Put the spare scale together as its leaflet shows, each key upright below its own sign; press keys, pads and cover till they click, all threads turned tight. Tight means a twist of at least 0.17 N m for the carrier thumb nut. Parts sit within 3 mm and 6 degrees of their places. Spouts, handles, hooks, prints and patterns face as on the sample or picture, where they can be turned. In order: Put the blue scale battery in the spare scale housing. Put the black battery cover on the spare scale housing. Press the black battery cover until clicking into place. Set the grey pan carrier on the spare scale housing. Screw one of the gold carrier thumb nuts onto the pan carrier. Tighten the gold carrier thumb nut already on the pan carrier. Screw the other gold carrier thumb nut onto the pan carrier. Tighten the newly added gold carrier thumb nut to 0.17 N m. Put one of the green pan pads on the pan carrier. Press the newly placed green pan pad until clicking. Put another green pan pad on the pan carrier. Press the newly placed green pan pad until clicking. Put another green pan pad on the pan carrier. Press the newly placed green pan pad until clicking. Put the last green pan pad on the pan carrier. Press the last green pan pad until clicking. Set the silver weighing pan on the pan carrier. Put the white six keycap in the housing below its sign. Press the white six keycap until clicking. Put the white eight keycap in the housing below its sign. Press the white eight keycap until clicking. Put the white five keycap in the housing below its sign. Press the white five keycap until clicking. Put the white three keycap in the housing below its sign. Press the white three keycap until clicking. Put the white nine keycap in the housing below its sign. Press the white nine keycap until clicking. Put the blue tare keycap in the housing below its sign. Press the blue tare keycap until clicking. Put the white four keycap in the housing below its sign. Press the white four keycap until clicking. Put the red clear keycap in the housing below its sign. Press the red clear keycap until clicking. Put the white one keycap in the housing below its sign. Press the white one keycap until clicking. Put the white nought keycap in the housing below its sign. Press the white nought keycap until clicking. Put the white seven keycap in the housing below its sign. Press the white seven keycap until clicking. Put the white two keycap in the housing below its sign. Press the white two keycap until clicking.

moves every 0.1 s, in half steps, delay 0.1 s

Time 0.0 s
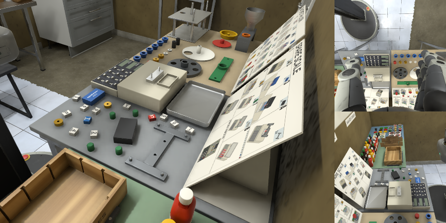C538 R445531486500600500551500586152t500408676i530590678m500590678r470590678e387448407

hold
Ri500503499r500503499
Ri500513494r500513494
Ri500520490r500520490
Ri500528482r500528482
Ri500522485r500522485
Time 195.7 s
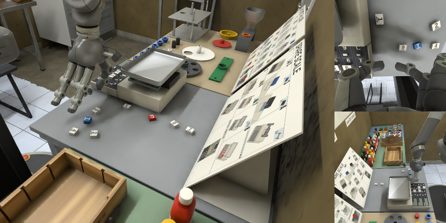C538 R451605399496600493454492412025t500474659i530621660m500522660r470622659e400455411

R510510455i500505496
R506506479
R501502494
Ri500501499
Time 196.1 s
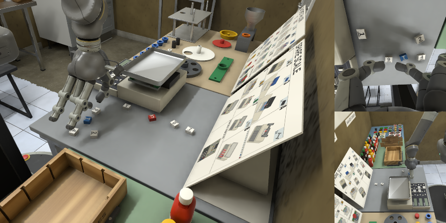C538 R453608390496600493454492412024t500475658i530624657m500522660r470622659e403456409

hold
hold
R500508502
R500516502
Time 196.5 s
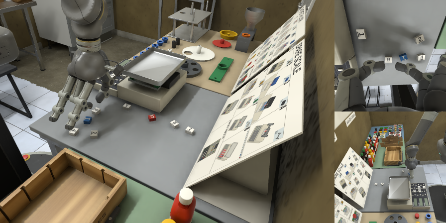C538 R453608391496600492454492412024t500475658i530625657m500522660r470622659e403457409

R500520502
R500520500
R500518500
R500514500t500504500m500496500r500503498
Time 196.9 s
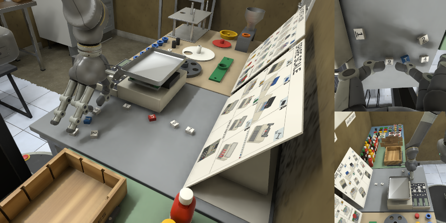C538 R453612391496600492454491412024t500475658i530625657m500522660r470622659e406459410

R500508500t500505500m500495500
R500504500
Rt500504500m500495500
Rt500503500m500495500
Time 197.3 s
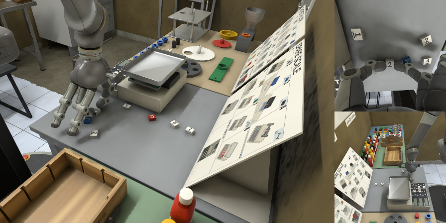C538 R453614391496600492454492412015t500479658i530625657m500518660r470624657e407460410

Rt500499499i500499501m500498499r500499501
Ri500496504m500498498r500495504
Rt500500499i500495505r500493506
Rt500502499m500497499r500493506
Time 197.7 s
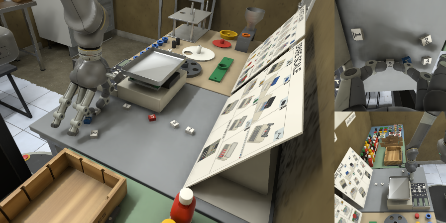C538 R453614391496600492454492412015t500479658i530623658m500517660r470622659e407460410

R500496500i500496503r500494505
R502480502r500495504
R505462509i500497502
R513442533i500496503
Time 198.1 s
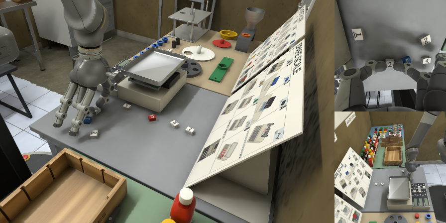C538 R453611391496600492454492412015t500479658i530618663m500517660r470615665e404457410

R524432561502500500500i500495503
R533440589504498499500
R541456605504498499500
R543482605504500499500
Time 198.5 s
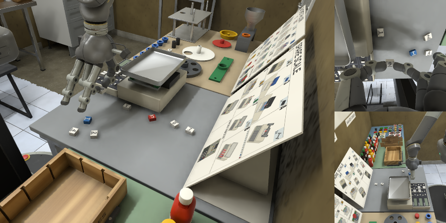C538 R459597407498600495454494411015t500479658i530613666m500517660r470614666e396454414

R540508594504500499500
R533524569
R519526540
R509516518
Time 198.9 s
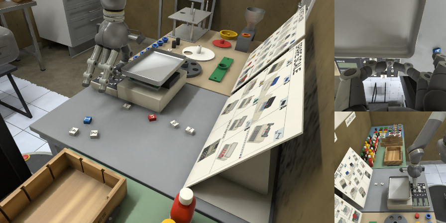C538 R467599425498600496454495411015t500479658i530613666m500517660r470614666e401459422

R501506504
hold
hold
R500504500
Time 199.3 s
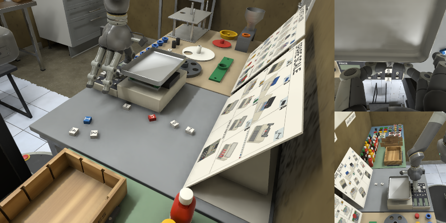C538 R467601426498600497454496411015t500479658i530613666m500517660r470614666e401460422

R502510498
R502514498
R500512500t500501500
R498508500m500499500
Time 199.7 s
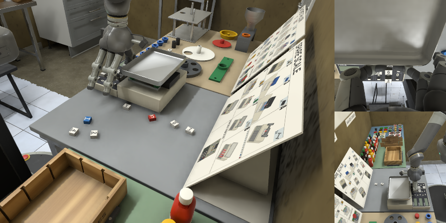C538 R468603426498600497455496411015t500479658i530613666m500517660r470614666e403461423

R500504498500500498500t500499500m500501500
R500502498t500498500m500503500
Rt500497500
hold
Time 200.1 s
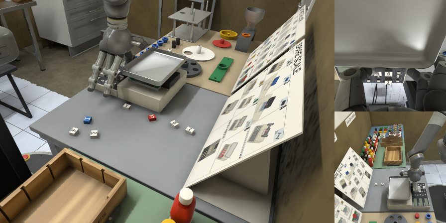C538 R468604426499600497455497411017t500478658i530613666m500518660r470614666e403461423

Rt500499500i500503498m500502500r500503498
R500498500i500507495r500507495
R500492500i500508494r500508493
R498486498500500502500t500501500i500508494r500506494
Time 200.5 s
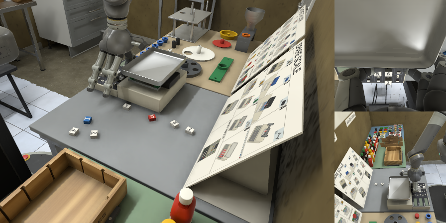C538 R468604426499600497454497411021t500476658i530617663m500520660r470619662e402461423

R494488489498500502500i500506495r500505496
R491494482r500505496
R491500482i500502498
R493504484r500504496
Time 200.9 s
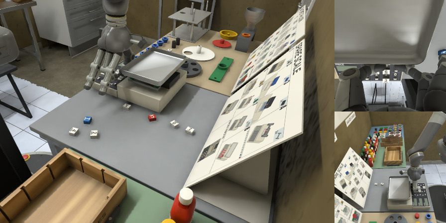C538 R466602423498600496455495411020t500477658i530624658m500521660r470622660e401459421

R495512491
R498518498i500501500
R500520500
R500518500
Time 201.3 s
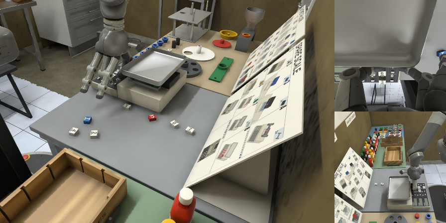C538 R466604422498600496455496411019t500478657i530625656m500521660r470624657e403460421

R498522498t500498502
R497526495498500502500
Rt500496505
hold
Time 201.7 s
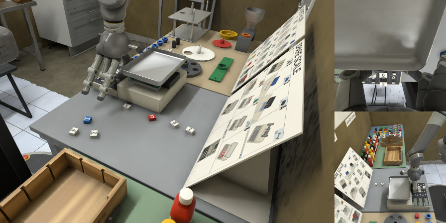C538 R466606423499600497455497411017t500480653i530625657m500521660r470624657e403461422

Rt500495508
hold
R495516493t500492510m500502500
R493496484t500491510
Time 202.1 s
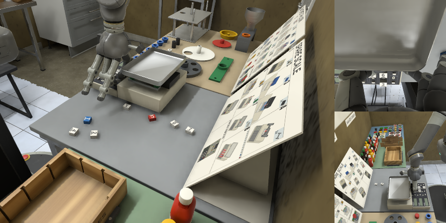C538 R466605422499600497455497411018t500480654i530625657m500521660r470624657e403461421

R487474471497498504500t500490510
R473464443498488502500t500492506
R462466414498476502500t500499499
R458492393500468500500t500504496
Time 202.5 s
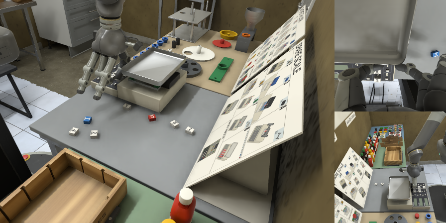C538 R462599413499600496461496408029t500470663i530625657m500523661r470624657e397455414

R459522387502466500500t500505495
R460536390500466502500
R463536400500468500500
R470528426500480500500
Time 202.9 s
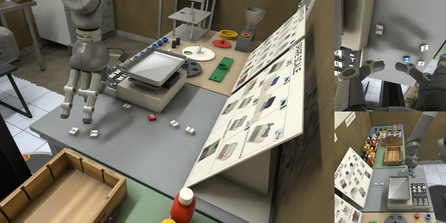C538 R453604389499600496486496401025t500474659i530625657m500523661r470625657e399453401

R481518448500490500500
R490508476
R497502493
hold
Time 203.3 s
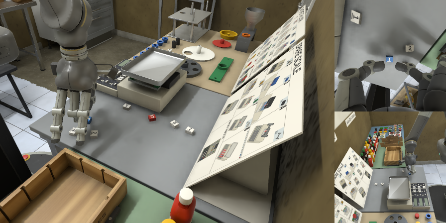C538 R449607379500600497494497400025t500475658i530625657m500523661r470625657e401454396

hold
R502508500
R502516500
R500522500
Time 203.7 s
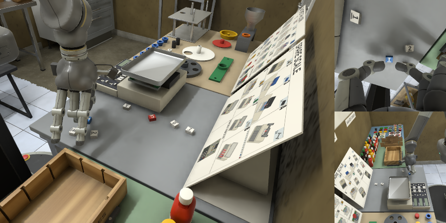C538 R449609380500600497493497400025t500475658i530625657m500523661r470625657e402455397

R500522500
R500516500
R500512500t500503500m500495500
R500508500t500504500
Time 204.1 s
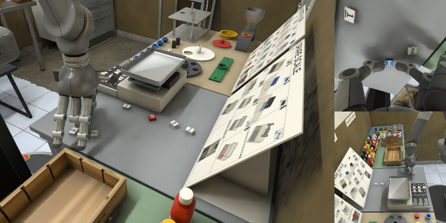C538 R450613380500600497493497400024t500475658i530625657m500523661r470625657e406457396

R500504500m500494500
R500502500t500504499m500494499
Rt500504499m500494499
Rt500499499m500499499
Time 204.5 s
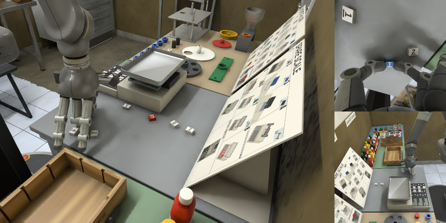C538 R450614380500600497493497400015t500478658i530625657m500516660r470625657e406457396

Rt500500499i500498502m500498499r500497503
Ri500496503r500494505
Rt500502499i500495504m500497499r500493506
R500498502i500496504r500493506
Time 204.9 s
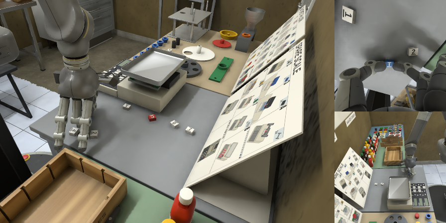C538 R450614380500600497493497400015t500478658i530622659m500516660r470621660e406457396

R501484508i500493505r500494504
R502470523500504500500r500495503
R506464556500512500500
R509466589500522500500
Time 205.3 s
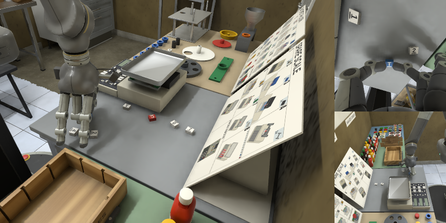C538 R450609383500600497490497401014t500478658i530615665m500516660r470613665e401454400

R511468610498530500500
R512472618500536502500i500499501r500500501
R517478615500536500500
R521484603500530500500
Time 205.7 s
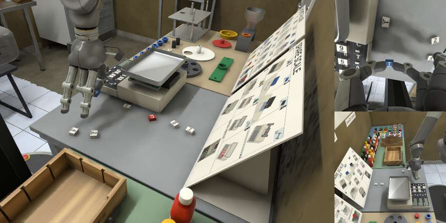C538 R452602408499600497467496406014t500478658i530614665m500516660r470614665e395454414

R521492577502520500500
R518498548502510500500r500500499
R510498522
hold
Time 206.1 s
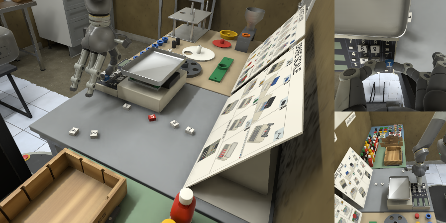C538 R456601423498600496455496411014t500478658i530613666m500516660r470613666e395455420

Rr500501500
hold
hold
hold
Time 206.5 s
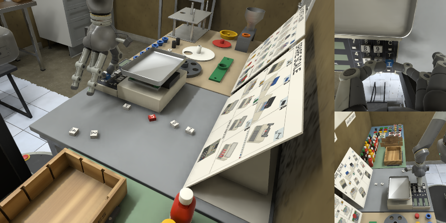C538 R456601423498600497455497411014t500478658i530613666m500516660r470614666e395455420

R500506500r500501499
R500510500
R500512500
R498510500t500501500m500498499r500499500
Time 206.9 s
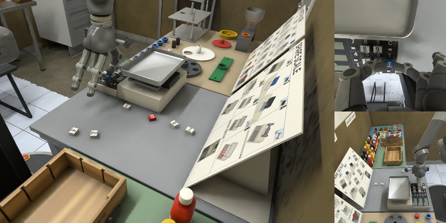C538 R456602423498600497455497411014t500478658i530613666m500516660r470615665e396456420

R498508500m500499500r500499501
R500504500t500499500m500501500
Rt500497500m500503500
hold
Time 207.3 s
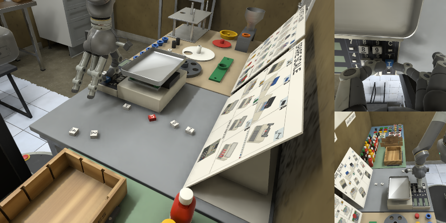C538 R456604423498600497455497411015t500478658i530613666m500516660r470614666e397457421

Rt500499500i500505497m500504500r500504497
Rt500501500i500508494r500507494
Ri500509493r500508493
R500494498i500506495r500507494
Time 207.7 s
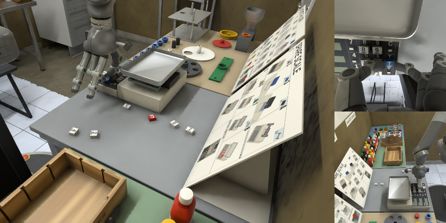C538 R456604423498600497455497411020t500476658i530619662m500520660r470618663e397457421

R499486496498500500500
R493488491498500502500
R489494484i500502498r500501499
R489500480
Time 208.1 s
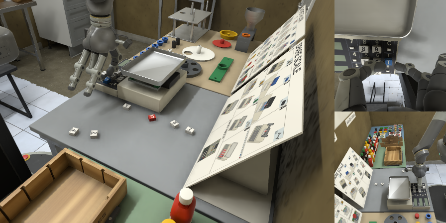C538 R455602421498600496455495411020t500477658i530624658m500520660r470624658e395455420

R491506482498500500500
R495512491
R498518500
R500520500
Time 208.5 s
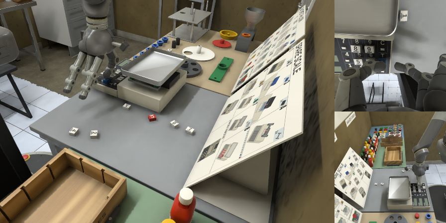C538 R454603419498600495455495411020t500477658i530625657m500520660r470624657e396456420

R498518498
R498522498
R499526496
Rt500497505
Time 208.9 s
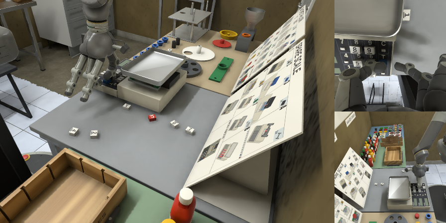C538 R454605419499600496455496411017t500480654i530625657m500520660r470624657e397457420

hold
Rt500496507
R495520493t500495508
R495518491t500492510m500502500
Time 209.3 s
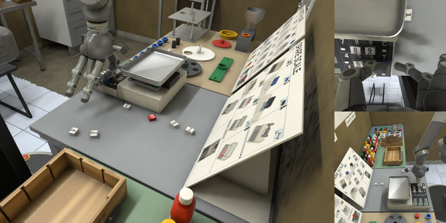C538 R454606420500600497455497411017t500480653i530625657m500520660r470624657e397456420

R491502482t500491510
R487486469t500490511
R480482442497500504500t500492508
R476484417t500496504
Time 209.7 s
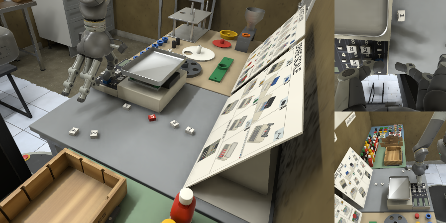C538 R452603413498600496455496411028t500471663i530625657m500522660r470624657e394454416

R475494400500498500500t500502497
R476508392500496500500t500505494
R479516389500496500500t500505494
R481518389500496500500
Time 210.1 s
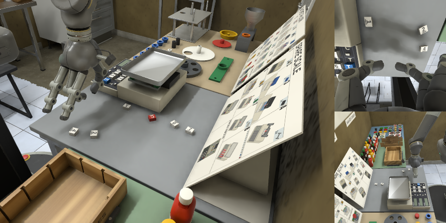C538 R447603389498600497458496409025t500473659i530625657m500522660r470624657e395452405

R482518395
R484518406500498500500
R488514431t500501500
R492508454
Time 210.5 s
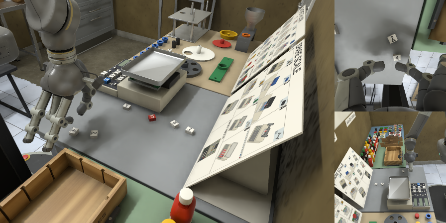C538 R444607369498600498459497409024t500475658i530625657m500522660r470624657e400453395

R496502477
hold
hold
hold
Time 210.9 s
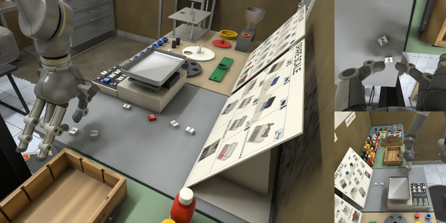C538 R443607366499600497459497409024t500475658i530625657m500522660r470624657e401453393

R500508500
R500516502
R502522502
R500522500
